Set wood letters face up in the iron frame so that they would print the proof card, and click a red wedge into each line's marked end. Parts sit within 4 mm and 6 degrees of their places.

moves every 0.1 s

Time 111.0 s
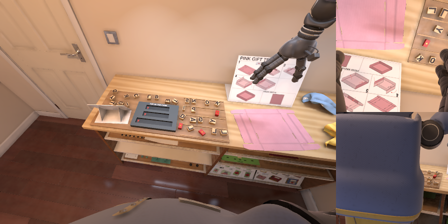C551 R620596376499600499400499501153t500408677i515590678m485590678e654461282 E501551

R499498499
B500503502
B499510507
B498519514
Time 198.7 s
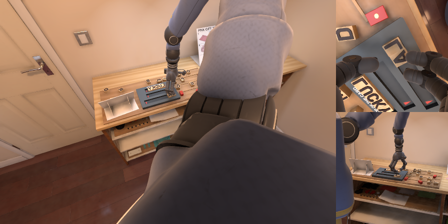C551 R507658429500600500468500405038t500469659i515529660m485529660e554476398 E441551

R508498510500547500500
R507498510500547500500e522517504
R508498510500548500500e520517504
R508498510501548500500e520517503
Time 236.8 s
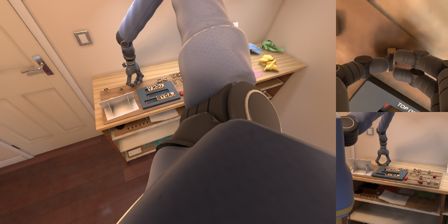C551 R439670455500600499555501583007t500484659i515512660m485512660e507503413 E441551

R501492499t500496500i500504500m500504500
R500487499500502500500i500505500m500505500
R500481498500509500500t500490500i500512500m500512500
R500479498500517499500t500488501i500514500m500514500
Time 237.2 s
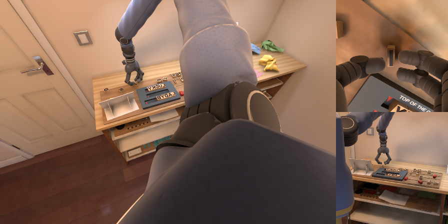C551 R439665455500600499563501578022t500476659i515521660m485521660e509501413 E441551

R500484498500528499500
R499493497500538500500
R501499497500543500500t500498499
R500499498500545500500t500500499e513520508
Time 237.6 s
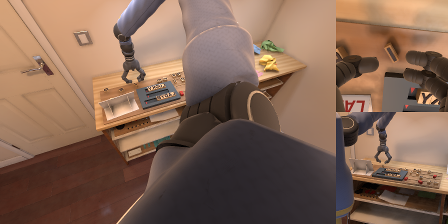C551 R439662454500600500595500533038t500469659i515529660m485529660e514503414 E441551

R499498497500547500500
R499498497500547500500
R499499497500544500500
R500500497500540500500e507519506
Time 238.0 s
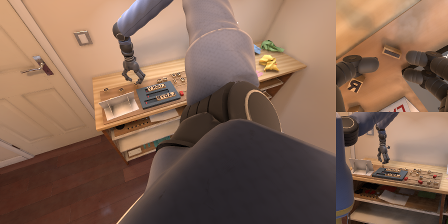C551 R438662454500600500596500474038t500469659i515529660m485529660e520510416 E441551

R500502497500530500500
R500503498500518500500
R499502498500509500500
R500500498
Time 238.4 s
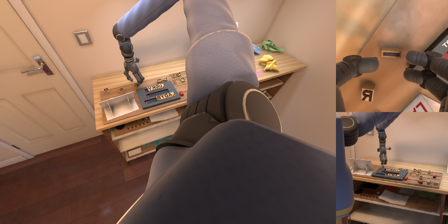C551 R438664453500600500583499444038t500469659i515529660m485529660e521514418 E441551

hold
hold
R500501498
R500505498
R499510498
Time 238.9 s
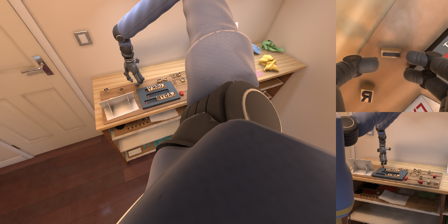C551 R438665453500600500583499445038t500469659i515529660m485529660e521514418 E441551

R499513497501500501500e490506501
R500511498e488502500
R500506498e489501500
R500501498e492501500
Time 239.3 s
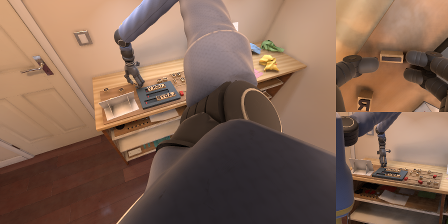C551 R438671453500600500583500445038t500469659i515529660m485529660e517514418 E441551

hold
hold
Rt500505500i500496500m500496500
R500498499i500495500m500495500
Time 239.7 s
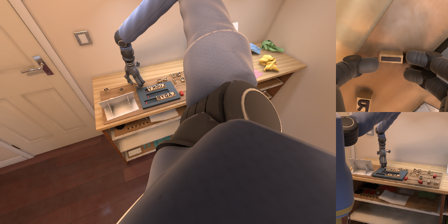C551 R438671453500600500583500445037t500470659i515529660m485529660e517514418 E441551

Rt500505500i500495500m500495500
Rt500503500i500495500m500495500
Rt500499499i500499499m500500499
Rt500500499i500498499m500500499
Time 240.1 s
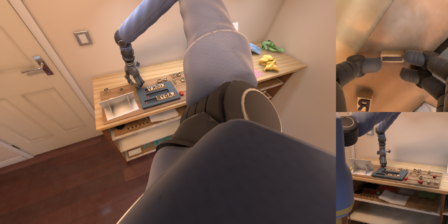C551 R438671453500600500583501445028t500474659i515525661m485523660e517514418 E441551

hold
Rt500502499i500498499m500499500
hold
hold
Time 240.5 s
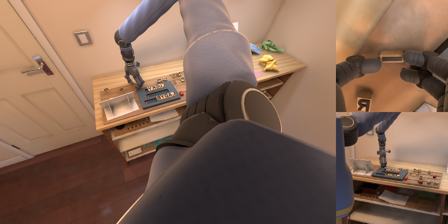C551 R438671453500600500583501445028t500473658i515525660m485523659e517514418 E441551

R500493499i500498500m500499500
R501486499
R502474497499500499500
R505466494499501499500i500497499m500499500
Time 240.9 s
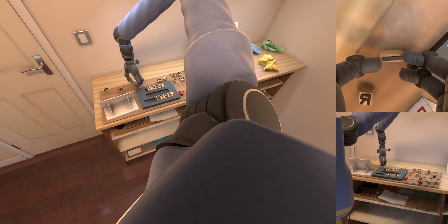C551 R438667453499600500583501445028t500474658i515525660m485523659e519511417 E441551

R512469487500505500500t500502500
R522479478500510500500
R533489467500515500500e543505500
R541496459500518499500e551511500
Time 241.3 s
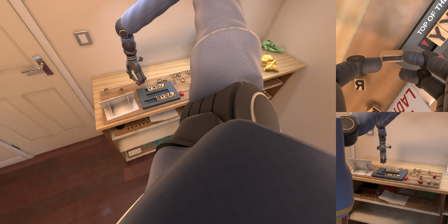C551 R446656444499600500575501434027t500474659i515524660m485522659e534507416 E441551

R545499455500519499500e554517499
R544498455499520499500e555520497
R544498455499520499500e556525495
R542500457499519499500
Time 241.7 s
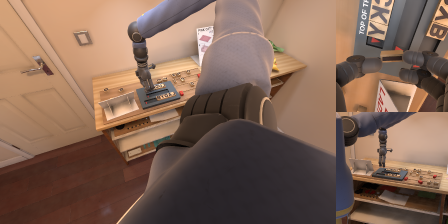C551 R465656425499600500553501415027t500474659i515524660m485522659e560516414 E441551

R533503465499515499500
R525507474499511499500
R514513485500506499500
R506517493
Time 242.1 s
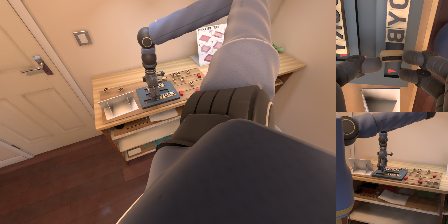C551 R475660414499600500538500407027t500474659i515524660m485522659e573527412 E441551

R502513498499501499500
R501507498
R501502498500500500500
hold
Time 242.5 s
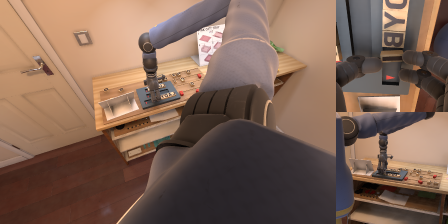C551 R476664414500600499537499407027t500474659i515524660m485522659e571526413 E441551

hold
hold
R500499499500501500500
R501500499500506500500
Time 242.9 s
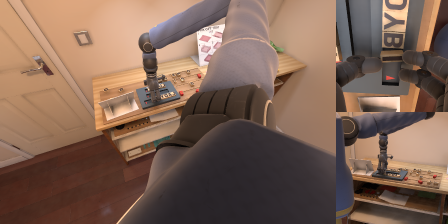C551 R476664414500600500537500407027t500474659i515524660m485522659e571526413 E441551

R502500499501510500500
R502501499501508500500
R502501499
R501502499
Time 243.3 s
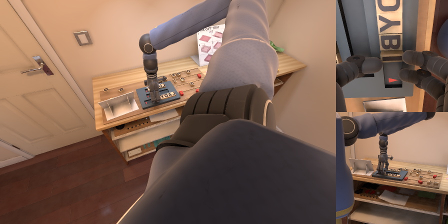C551 R477665414500600500527500404027t500474659i515524660m485522659e571527413 E441551

R500503499
R500504499
R501504499
R502503499
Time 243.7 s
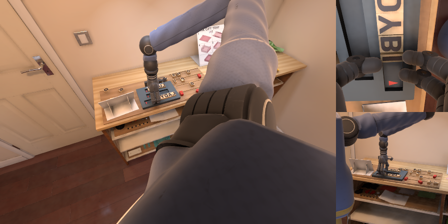C551 R477668414500600500527500404027t500474659i515524660m485522659e570527413 E441551

R502502499
R501501499
hold
hold
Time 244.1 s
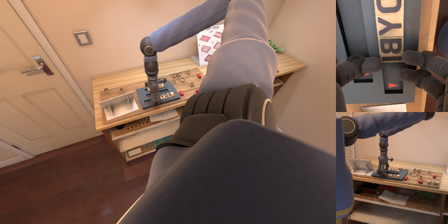C551 R477669414500600500527500404027t500474659i515524660m485522659e570528413 E441551

hold
Rt500501500i500499500
R500498499500500501500t500499500i500501500m500501500
R500496499t500497500i500502500m500502500
R501492499t500496500i500504500m500504500
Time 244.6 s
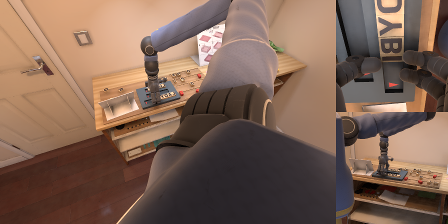C551 R477668414499600500527500404030t500472659i515525660m485523659e572529413 E441551

R500487499t500496500i500504500m500506500
R495475500500503500500m500505501e504497498
R488463503500506500500i500502500m500504501e496488499
R473455509500512500500e478471502
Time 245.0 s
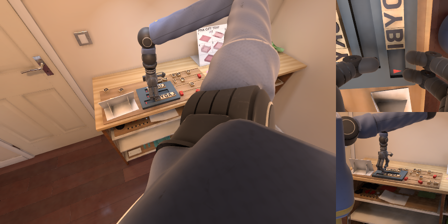C551 R475659415499600500523500403037t500469659i515529660m485528660e573527412 E441551

R460455514500518499500e460460505
R449462518499523499500e446456505
R444471521499525500500e441463504
R443485522500526501500e439478505
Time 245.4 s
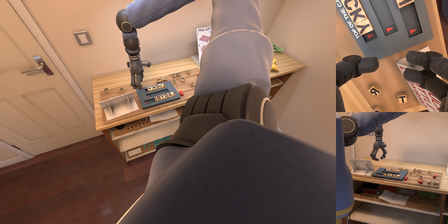C551 R452642425500600500487500401038t500469659i515529660m485529660e551508414 E441551

R444499521500526501500e439491506
R445512521500526501500e437501506
R447521520500524501500
R449528519501523502500
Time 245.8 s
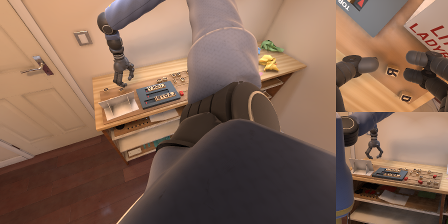C551 R431647433501600499455500411038t500469659i515529660m485529660e524506416 E441551

R452532518501523502500
R464532514501518502500e452519501
R477528510501511502500e464513499
R490518505501506502500e481510500
